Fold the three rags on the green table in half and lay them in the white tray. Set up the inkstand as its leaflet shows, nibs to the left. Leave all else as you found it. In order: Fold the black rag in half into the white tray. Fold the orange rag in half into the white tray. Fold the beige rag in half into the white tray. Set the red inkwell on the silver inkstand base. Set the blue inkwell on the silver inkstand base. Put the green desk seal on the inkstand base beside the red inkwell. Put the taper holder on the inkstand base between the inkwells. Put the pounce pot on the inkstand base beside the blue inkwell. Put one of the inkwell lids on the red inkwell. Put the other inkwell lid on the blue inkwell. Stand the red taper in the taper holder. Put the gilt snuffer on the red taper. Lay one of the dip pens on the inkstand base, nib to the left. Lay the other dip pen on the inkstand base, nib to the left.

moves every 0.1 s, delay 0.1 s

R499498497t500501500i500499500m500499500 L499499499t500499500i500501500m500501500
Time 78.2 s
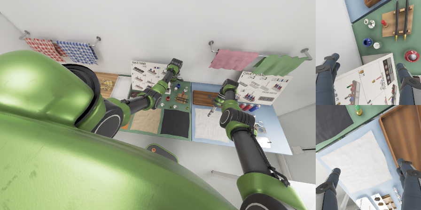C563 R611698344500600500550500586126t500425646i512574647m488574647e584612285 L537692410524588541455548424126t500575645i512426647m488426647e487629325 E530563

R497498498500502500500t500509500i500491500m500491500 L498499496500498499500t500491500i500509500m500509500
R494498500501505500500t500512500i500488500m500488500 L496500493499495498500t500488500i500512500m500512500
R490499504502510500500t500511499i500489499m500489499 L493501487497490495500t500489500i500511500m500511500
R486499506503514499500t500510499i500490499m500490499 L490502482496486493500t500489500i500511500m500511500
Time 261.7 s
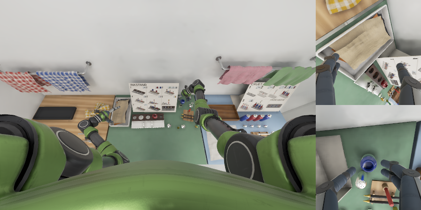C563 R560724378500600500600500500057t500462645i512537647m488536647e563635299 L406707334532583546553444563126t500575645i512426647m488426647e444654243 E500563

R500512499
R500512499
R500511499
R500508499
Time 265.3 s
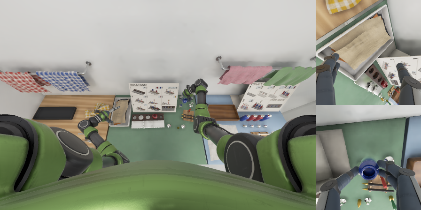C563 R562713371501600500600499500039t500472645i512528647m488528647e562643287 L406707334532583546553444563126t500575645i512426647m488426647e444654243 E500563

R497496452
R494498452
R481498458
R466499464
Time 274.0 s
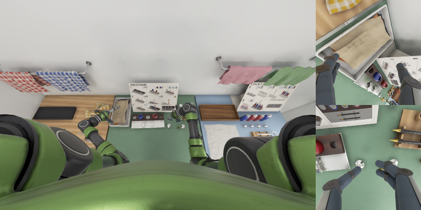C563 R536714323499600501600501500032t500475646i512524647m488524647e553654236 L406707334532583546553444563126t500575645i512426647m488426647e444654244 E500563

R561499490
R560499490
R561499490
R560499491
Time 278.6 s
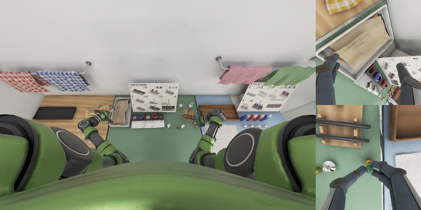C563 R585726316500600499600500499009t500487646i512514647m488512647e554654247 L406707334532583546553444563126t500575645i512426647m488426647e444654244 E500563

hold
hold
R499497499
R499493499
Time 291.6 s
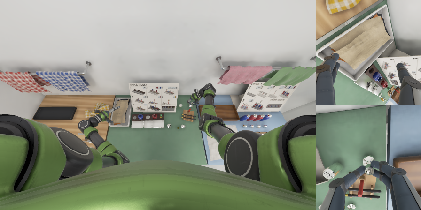C563 R580722368500600500600500499011t500486646i512514647m488514647e570640290 L406707334532583546553444563126t500575645i512426647m488426647e444654243 E500563

R499480499
R499477498i500495498m500496498
R497476497t500505498m500495498
R489477494t500506498
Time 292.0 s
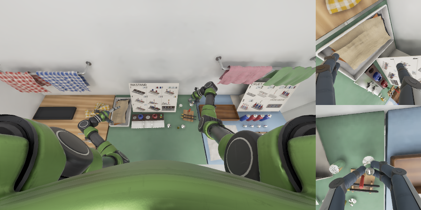C563 R580716368500600500600500500011t500486645i512514647m488514647e569641289 L406707334532583546553444563126t500575645i512426647m488426647e444654243 E500563

R479477490
R471479486
R468479485
R466481481
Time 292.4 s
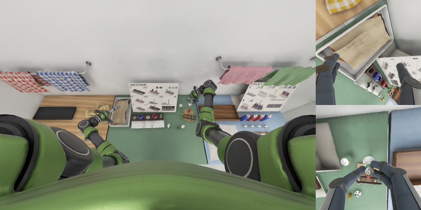C563 R573708365500600500600500500010t500486645i512514647m488513647e565644283 L406707334532583546553444563126t500575645i512426647m488426647e444654243 E500563

R465484477
R462490471
R459494465
R458497462
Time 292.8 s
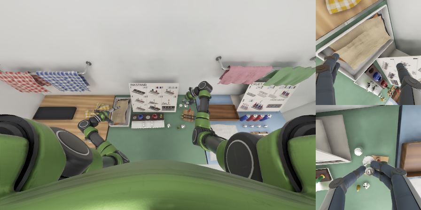C563 R561704357500600500600500500010t500486645i512514647m488513647e560649274 L406707334532583546553444563126t500575645i512426647m488426647e444654243 E500563

R457498461
R456498465
R453499470
R449499479
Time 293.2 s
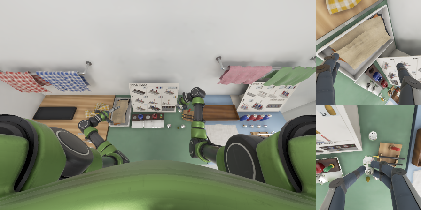C563 R546703345501600500600499500010t500486645i512514647m488513647e555653261 L406707334532583546553444563126t500575645i512426647m488426647e444654243 E500563

R446500487
R444500492
R443499494
R443499495
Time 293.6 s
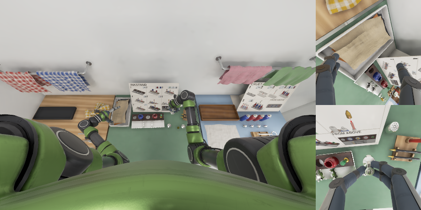C563 R527703341501600500600499500010t500486645i512514647m488513647e552653255 L406707334532583546553444563126t500575645i512426647m488426647e444654243 E500563

R443499495
R444499494
R444499494
R443500494
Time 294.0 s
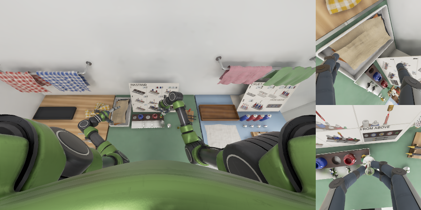C563 R508703339501600500600499500010t500486645i512514647m488513647e550653256 L406707334532583546553444563126t500575645i512426647m488426647e444654243 E500563

R444500494
R447501495
R452503495
R458505496
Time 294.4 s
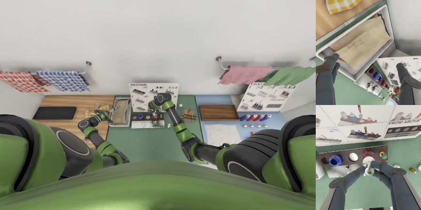C563 R489704338501600500600499500010t500486645i512514647m488513647e545652260 L406707334532583546553444563126t500575645i512426647m488426647e445654243 E500563

R464507497
R472509498
R479511498
R488513498
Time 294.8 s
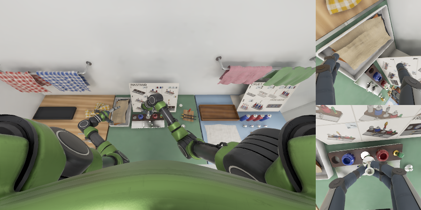C563 R477707337501600500600499500010t500486645i512514647m488513647e541651264 L406707334532583546553444563126t500575645i512426647m488426647e445654243 E500563

R496515498
R500516499
R501516499
R501514499
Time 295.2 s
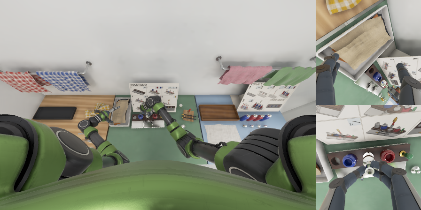C563 R474712337500600500600500500010t500486645i512514647m488513647e539651265 L406707334532583546553444563126t500575645i512426647m488426647e445654243 E500563

R501510499
hold
R501502500
hold
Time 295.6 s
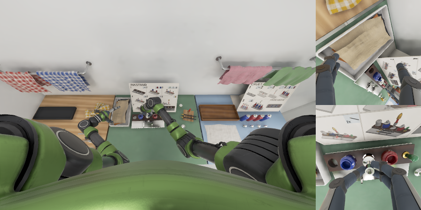C563 R474716337500600500600500500010t500486645i512514647m488513647e539651265 L406707334532583546553444563126t500575645i512426647m488426647e445654243 E500563

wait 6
R502499499
hold
hold
hold
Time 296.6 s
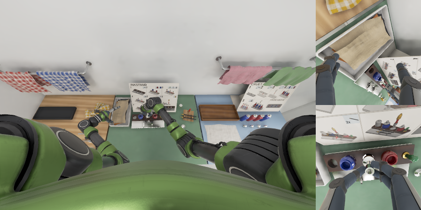C563 R475716337500600500600500500010t500486645i512514647m488513647e539651265 L406707334532583546553444563126t500575645i512426647m488426647e445654243 E500563

R500500499
R499502500
hold
hold
hold
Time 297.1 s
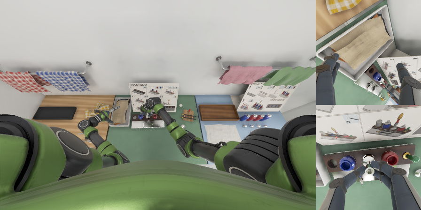C563 R474716337500600500600500500010t500486645i512514647m488513647e539651266 L406707334532583546553444563126t500575645i512426647m488426647e445654243 E500563

hold
R501499499
R501501499
R501502499
R501503499
R501503499
